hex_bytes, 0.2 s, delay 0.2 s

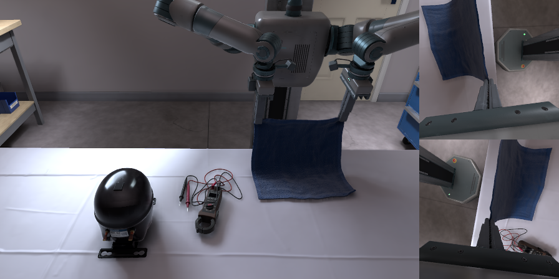R 164 550 935, 0 99 11, 4 11 -99, 3. L 459 551 950, -1 99 15, -4 -15 99, 3. Camera 733, 0 56 83, 100 0 0

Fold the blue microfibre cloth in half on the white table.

7F692584E84F7EB802FCA80C6DB8367957FD7FFFFF
